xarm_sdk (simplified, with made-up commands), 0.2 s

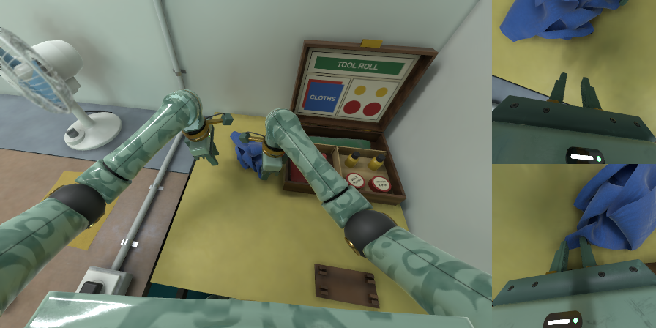R 500 -39 798, 0 12 -99, 100 -1 0, 22. L 524 123 838, 8 -21 -97, -99 -8 -6, 28. Base. Head 3 54. Camera 153 4 1328, 58 3 -81, 5 -100 0
right.set_servo_cartesian([500.0, -39.4, 797.6, -179.8, -7.0, 89.4])
right.set_gripper_position(174)
left.set_servo_cartesian([524.1, 122.8, 838.0, -176.4, -12.3, -86.1])
left.set_gripper_position(216)
base.move(0.0, 0.0, 0.0)
head.move(2.9, 54.4)

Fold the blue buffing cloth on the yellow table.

right.set_servo_cartesian([500.4, -39.4, 796.1, -180.0, -6.9, 89.5])
left.set_servo_cartesian([524.1, 123.0, 837.9, -176.4, -12.3, -86.1])
base.move(-0.1, 0.1, 0.0)
head.move(3.1, 54.4)
